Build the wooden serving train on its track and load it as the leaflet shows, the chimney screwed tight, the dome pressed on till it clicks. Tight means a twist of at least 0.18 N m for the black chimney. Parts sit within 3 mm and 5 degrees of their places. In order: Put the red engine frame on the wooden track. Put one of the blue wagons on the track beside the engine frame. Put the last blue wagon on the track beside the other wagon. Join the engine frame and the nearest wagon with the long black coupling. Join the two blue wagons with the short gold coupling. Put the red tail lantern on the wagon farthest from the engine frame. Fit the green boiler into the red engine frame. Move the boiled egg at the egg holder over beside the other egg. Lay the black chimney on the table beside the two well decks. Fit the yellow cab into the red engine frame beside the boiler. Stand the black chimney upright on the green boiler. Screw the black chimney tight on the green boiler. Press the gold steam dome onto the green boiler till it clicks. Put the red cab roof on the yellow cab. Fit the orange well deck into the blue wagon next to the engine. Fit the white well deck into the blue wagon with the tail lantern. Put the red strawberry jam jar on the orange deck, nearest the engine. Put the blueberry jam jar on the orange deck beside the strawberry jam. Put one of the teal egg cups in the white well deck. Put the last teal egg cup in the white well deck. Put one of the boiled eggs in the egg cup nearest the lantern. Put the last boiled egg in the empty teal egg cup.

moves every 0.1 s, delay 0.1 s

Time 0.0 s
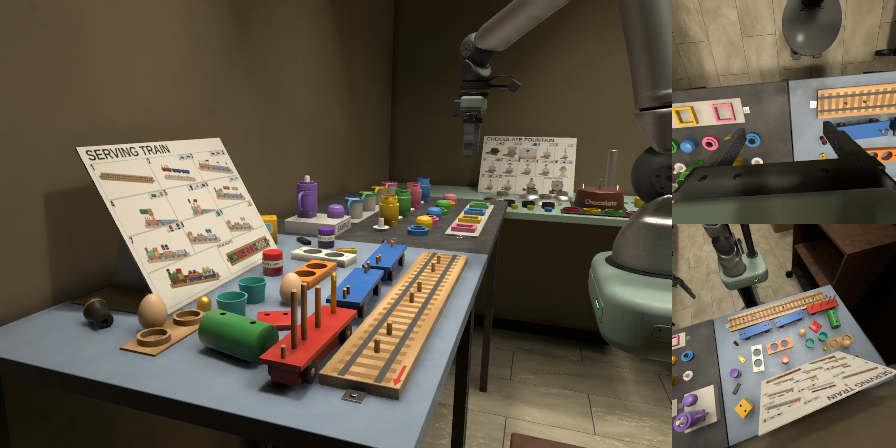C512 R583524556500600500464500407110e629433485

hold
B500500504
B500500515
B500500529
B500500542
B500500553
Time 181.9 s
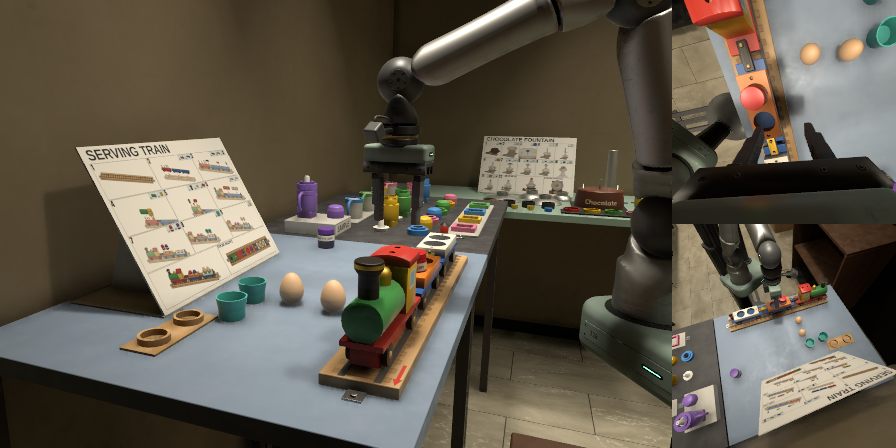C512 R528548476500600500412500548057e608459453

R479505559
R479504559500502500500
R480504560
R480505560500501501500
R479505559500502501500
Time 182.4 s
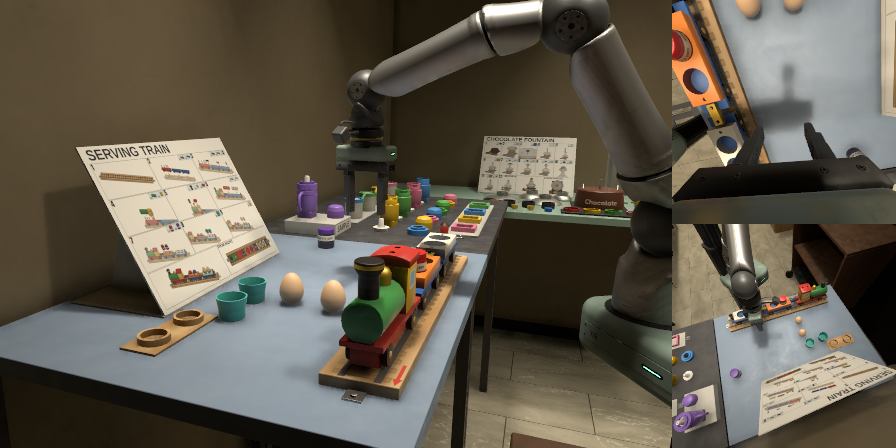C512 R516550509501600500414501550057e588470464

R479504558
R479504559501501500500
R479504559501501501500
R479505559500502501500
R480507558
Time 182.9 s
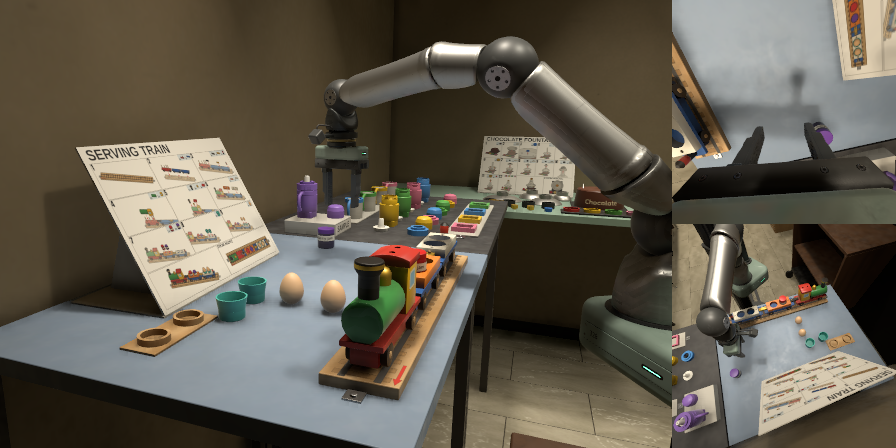C512 R504552542500600500415500553057e572489486

R483517547500501500500
R488527533
R493527518501501501500
R497522506
R499513500
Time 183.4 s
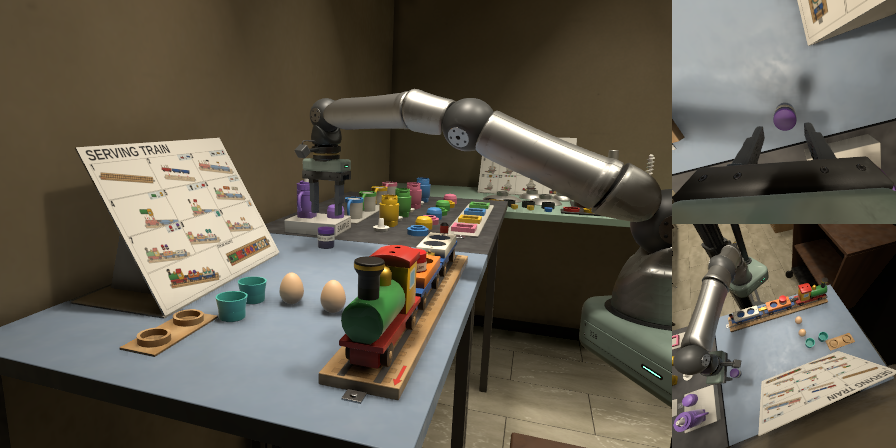C512 R498563561501600500416500554057e567507502

R500506500
hold
hold
hold
R500511499
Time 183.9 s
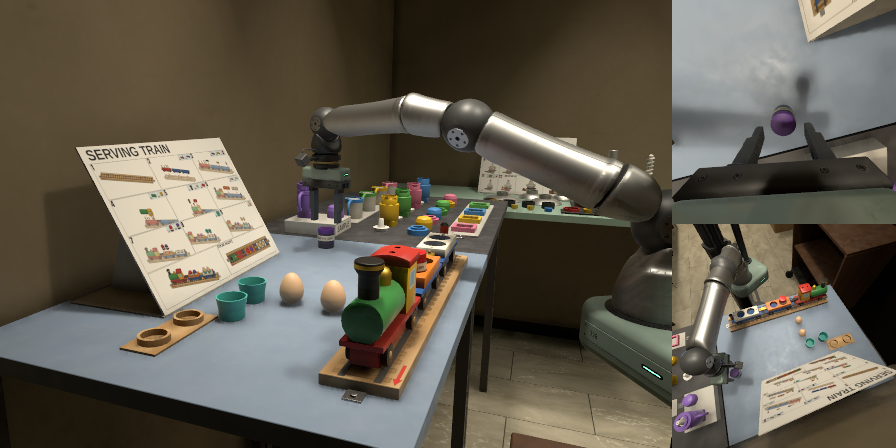C512 R498566561500600501416500554057e567506502

R500522499499500500500
R500524499
R500519500
R500511499
R500504500
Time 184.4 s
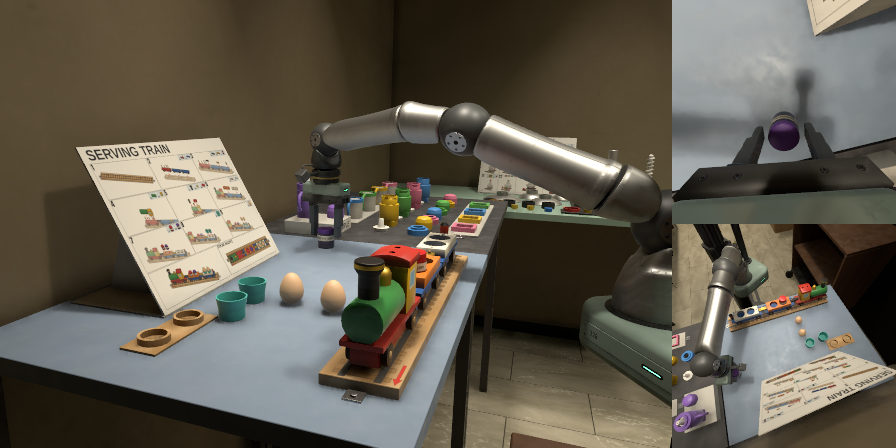C512 R498576560500600500416501554057e565508501

hold
R500500500500500500480
hold
hold
hold
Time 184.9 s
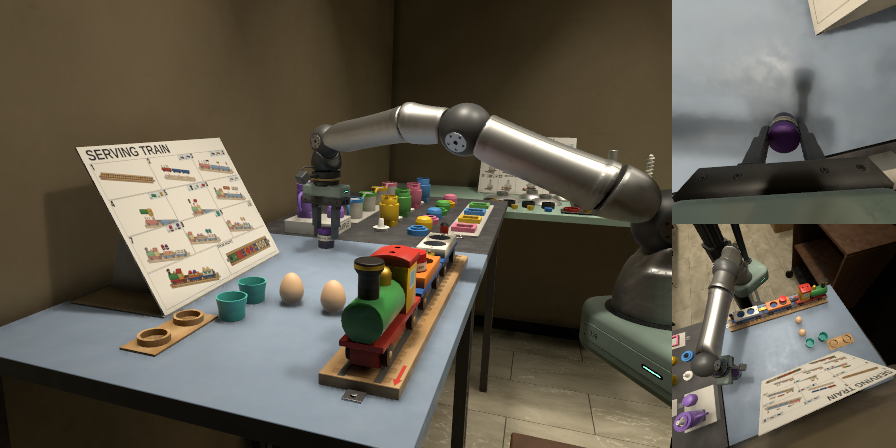C512 R498576560500600500416500554040e565508501

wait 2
R500488499
R502476496
R508470484
R514470469
R519475457e513455454
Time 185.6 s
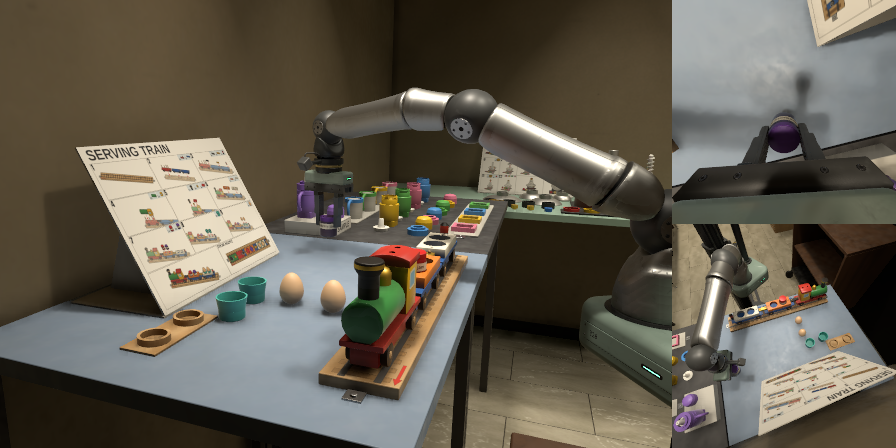C512 R501564553500600500416500554040e569497493

R522483451
R523488448
R524488448
R524488448
R524487448
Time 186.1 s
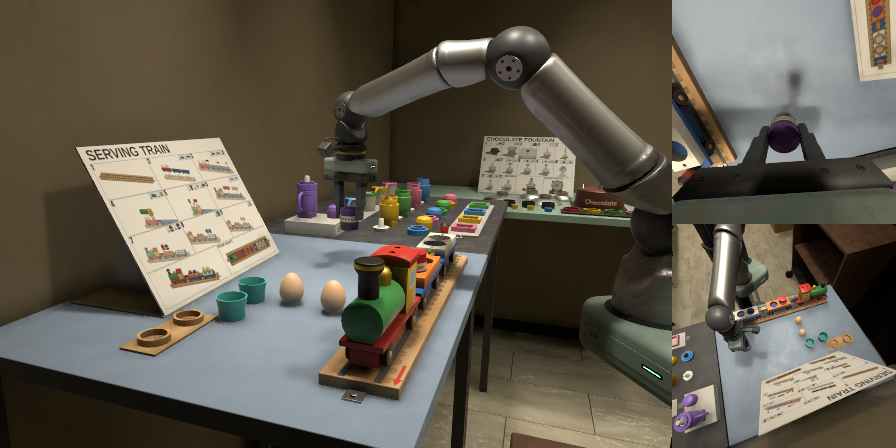C512 R514557525500600500416500554040e582475469

R523487448
R523488449
R523488449
R523487448
R523487449
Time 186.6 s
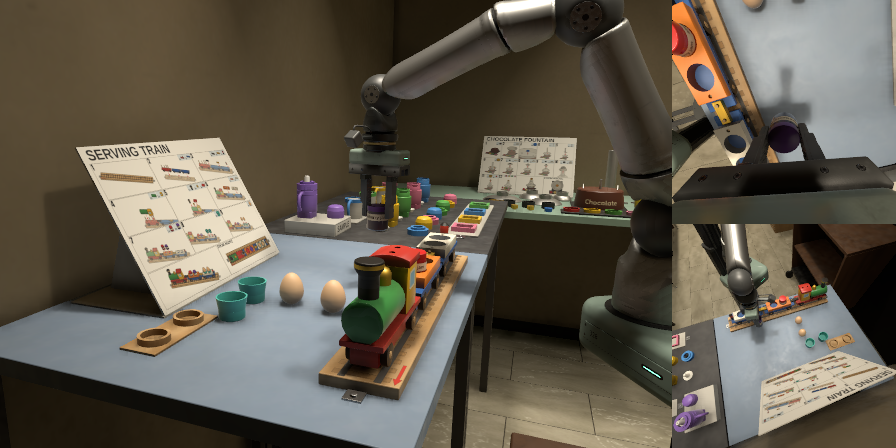C512 R527550496500600500416500554040e603461457

R523488449
R523488448
R522491450
R518506462
R512521474
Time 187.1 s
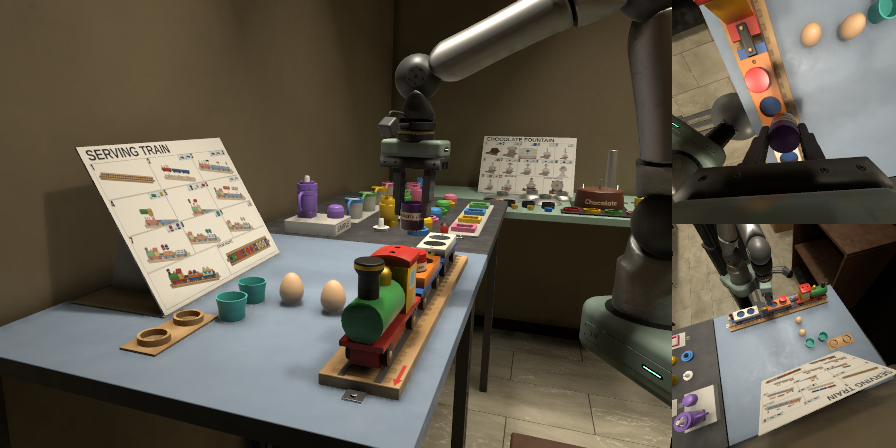C512 R539547470500600500416500554040e622454456

R505524487
R501519496
R500512500
R500505500
hold
